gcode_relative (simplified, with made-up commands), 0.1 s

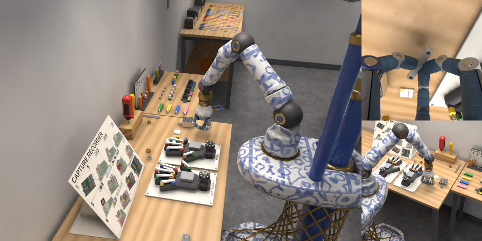R 415 -279 48, 0 2 -100, 26 97 1, 6, tips 0 -15 133, 7 6 130, -5 6 130. Base. Camera 289 1164 1013, 14 -83 -54, -98 -18 3

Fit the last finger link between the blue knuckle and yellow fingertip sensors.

G91 G1 X14.4 Y17.1 Z6.3 A-0.1 B-0.5 C-0.9 S0.0
